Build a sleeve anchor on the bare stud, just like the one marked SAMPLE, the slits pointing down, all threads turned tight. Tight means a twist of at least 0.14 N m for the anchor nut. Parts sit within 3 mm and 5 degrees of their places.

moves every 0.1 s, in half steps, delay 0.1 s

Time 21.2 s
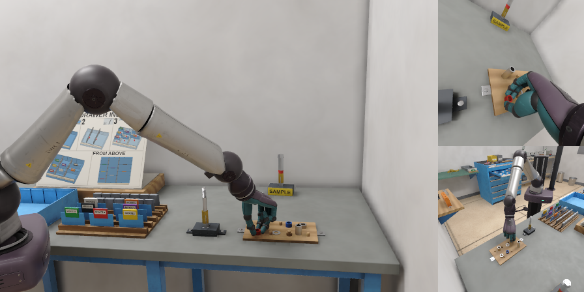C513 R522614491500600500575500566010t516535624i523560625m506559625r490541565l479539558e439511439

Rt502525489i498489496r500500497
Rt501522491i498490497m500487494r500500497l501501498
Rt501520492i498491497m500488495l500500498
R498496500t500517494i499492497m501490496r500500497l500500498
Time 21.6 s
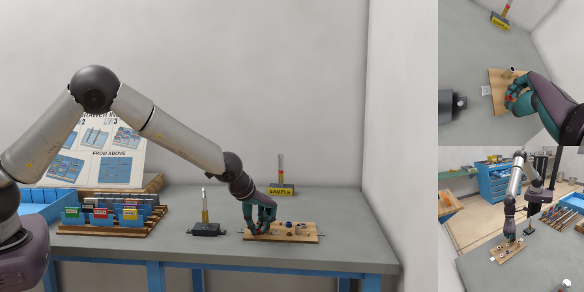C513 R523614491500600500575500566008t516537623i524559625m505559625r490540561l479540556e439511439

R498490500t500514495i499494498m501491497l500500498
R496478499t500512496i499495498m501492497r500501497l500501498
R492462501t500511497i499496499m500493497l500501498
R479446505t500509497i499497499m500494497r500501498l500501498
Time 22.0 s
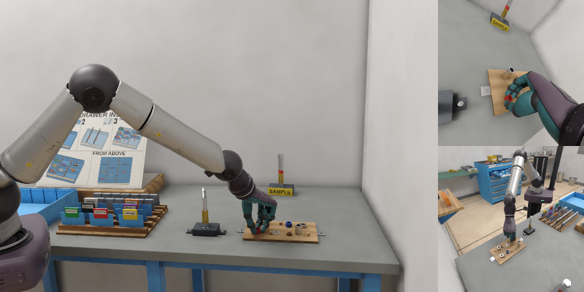C513 R522613491500600500575500566009t515536624i524560625m506560626r490541558l479540553e438511439

R462432508t499508497
R445424513t499507497i499498499r499501499l500501499
R433420515
R426420518t501512497i499496499m499492497r499501499
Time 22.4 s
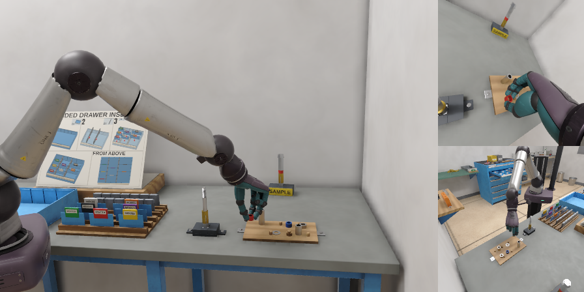C513 R517602492501600500575499566010t515534624i523560625m507560625r490542557l478541551e432504439

R422420520t502519494i499493498m499489495r500501499
R420422520t502523492i499491497m499487494
R418424519t501520492m500488494
R418428519t500516494i498493497m500490495r500501500
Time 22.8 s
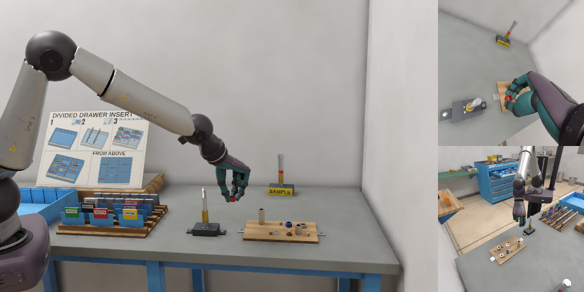C513 R504590496501600500575499566008t515536624i524559625m506560625r490542556l478542551e419494441

R418434519t500512495i498495498m500491496
R426444517500500502500t500511497i499496499m500492497
R439456514t500511496i499497499
R454468511t500513496i499496499m500491496
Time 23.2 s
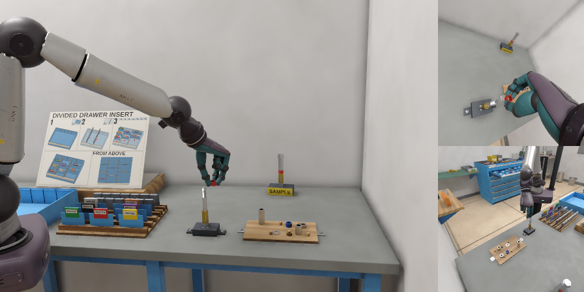C513 R492579499501600500575499566010t515535624i524560625m506560625r490543556l478542551e405487442

R468480507t500512496m499492496
R479490503t500511496
R488496500t500510497i499496499
R494500499
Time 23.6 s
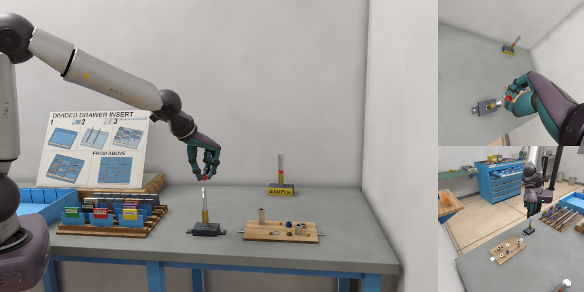C513 R487576500500600500575500566009t515535624i523560625m506560625r490543556l478542551e398485443

Rt500512496
hold
hold
hold
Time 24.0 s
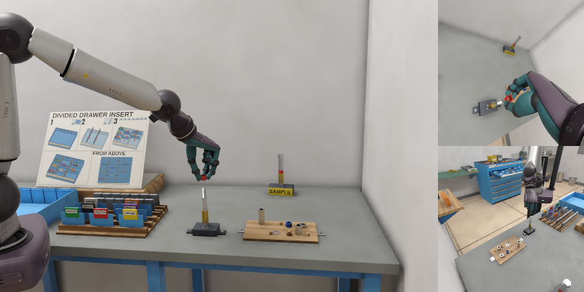C513 R486576500500600500575500566009t515535624i523560625m505560625r490543556l478542551e398485443

hold
R496508497
R496516497
R496524497
R498526498
R498524498
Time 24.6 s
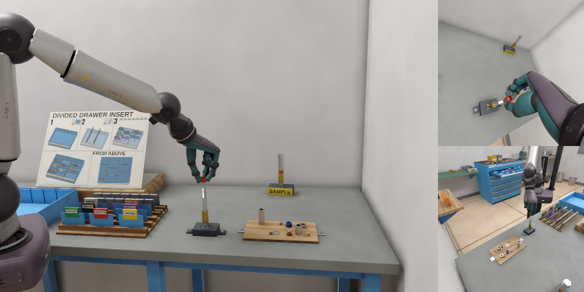C513 R486578500500600500575500566009t515535624i523560625m505560625r490543556l478542551e399485443

R498522498
R498520498
R498520498
R498528498
